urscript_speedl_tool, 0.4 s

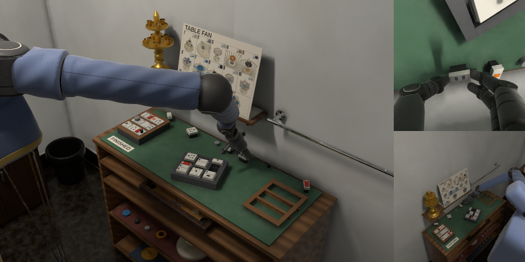R 200 1186 1559, 35 85 39, -57 -14 81, 39, tips 0 -32 177, 15 31 178, -15 29 178. Base. Camera 1238, -1 56 83, 100 1 0

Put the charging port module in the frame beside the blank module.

speedl(in_tool([0.000, 0.000, 0.000, 0.00, 0.00, 0.00]), a=5)
rq_move(224)
set_thumb([0.000, 0.028, -0.009])
set_index([0.000, -0.021, -0.007])
set_middle([0.000, -0.020, -0.005])
set_base([0.000, 0.000, 0.000])
